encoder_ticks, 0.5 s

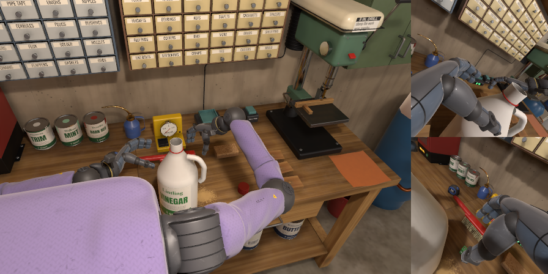R joints 41 57 -26 86 87 -69 -10, 516 -383 236, -8 28 -96, 91 41 4, 66, tips 16 -1 106, 26 81 107, 7 81 107. L joints 66 6 -86 100 -1 -44 149, 432 -204 307, 1 -96 -27, -100 -1 0, 83, tips 17 11 104, 26 -92 107, 7 -92 107. Torso joints 505. Camera -219 -194 918, 73 -22 -64, -26 -97 4
2511,2700,1755,3023,3038,1257,1932,66,16,-1,106,26,81,107,7,81,107,2795,2118,1073,3187,2039,1550,3743,83,17,11,104,26,-92,107,7,-92,107,505

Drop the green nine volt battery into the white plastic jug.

2457,2576,1768,2747,3034,1391,1879,66,16,-1,106,26,81,107,7,81,107,2795,2118,1073,3187,2038,1550,3743,83,17,11,104,26,-92,107,7,-92,107,505
